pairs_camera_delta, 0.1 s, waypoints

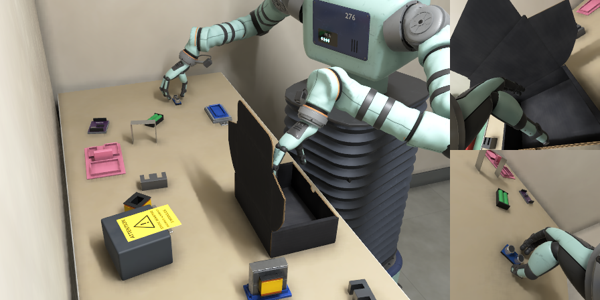R -165 -184 1692, 1 85 52, -94 18 -28, 32, tips 13 17 104, 18 61 105, 3 61 105. L 140 42 1128, 1 85 52, 76 -34 55, 81, tips 13 10 103, 18 -89 104, 3 -89 105. Base. Camera 1542, -1 -86 -52

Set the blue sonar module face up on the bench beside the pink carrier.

R: position x=+0 y=+1 z=+1 rotation rx=-0.3 ry=+0.3 rz=-0.3 grip=-10 thumb thumb_x=+0 thumb_y=+5 thumb_z=+0 index index_x=+0 index_y=-6 index_z=+0 middle middle_x=+0 middle_y=-6 middle_z=+0 | L: position x=+0 y=+0 z=-1 rotation rx=+0.0 ry=-0.1 rz=+0.1 | base forward=+0 left=+0 turn_left=+0.0
